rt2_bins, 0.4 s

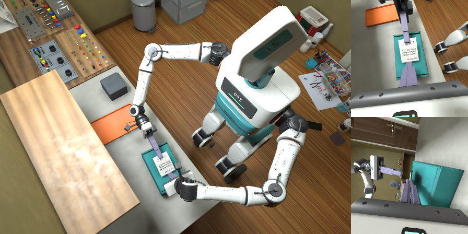R 527 -56 909, 13 97 -21, -3 -21 -98, 0. L 546 58 936, -7 -49 -87, -99 15 0, 0. Base. Camera 752 282 2120, -31 -34 -89, -80 60 4

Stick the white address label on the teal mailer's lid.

0 128 128 108 128 128 128 255 122 102 105 128 128 128 255 128 128 128
